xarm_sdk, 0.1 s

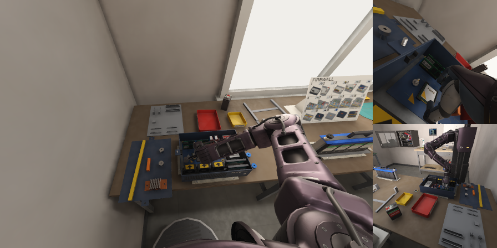R 453 -142 34, 0 1 -100, 99 -11 0, 30, tips 13 10 91, 13 69 91, 5 37 61, -8 35 53, -18 33 48. Base. Head -12 48. Camera 128 -19 661, 65 -14 -74, -21 -98 0
arm.set_servo_cartesian([453.0, -141.5, 33.6, 179.9, -0.4, 83.5])
arm.set_gripper_position(312)
arm.move_thumb(12.6, 10.4, 90.6)
arm.move_index(12.9, 68.6, 91.1)
arm.move_middle(5.3, 36.5, 61.1)
arm.move_ring(-8.0, 34.6, 52.7)
arm.move_little(-18.4, 32.9, 48.1)
base.move(0.0, 0.0, 0.0)
head.move(-12.1, 47.9)

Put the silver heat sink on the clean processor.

arm.set_servo_cartesian([452.9, -141.2, 63.1, 180.0, -0.4, 83.6])
arm.set_gripper_position(313)
arm.move_thumb(12.6, 10.4, 90.3)
arm.move_index(12.6, 68.6, 91.2)
arm.move_middle(5.3, 36.7, 61.6)
arm.move_ring(-8.0, 33.6, 55.7)
arm.move_little(-17.3, 32.8, 48.7)
base.move(0.2, 0.1, 0.0)
